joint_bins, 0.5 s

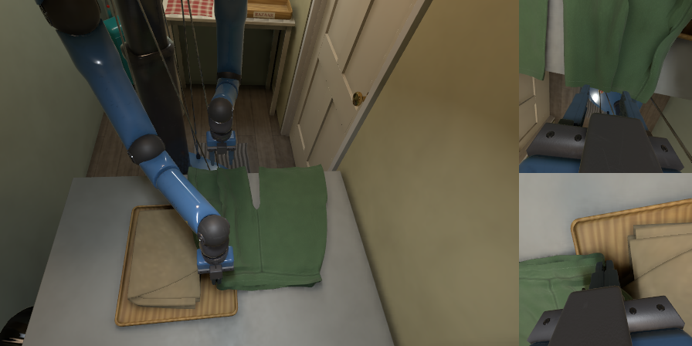R joints -4 28 71 -8 -88 33, 651 -207 67, 21 -12 -97, -50 -87 0, 5. L joints -39 -8 125 -1 -112 9, 323 25 96, 9 -5 -99, -50 -87 -1, 53. Torso joints 685. Base. Camera 847 -314 937, -40 41 -82, 60 79 10

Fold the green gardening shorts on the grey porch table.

128 128 128 128 128 128 4 90 152 88 131 127 168 136 128 128 128 128
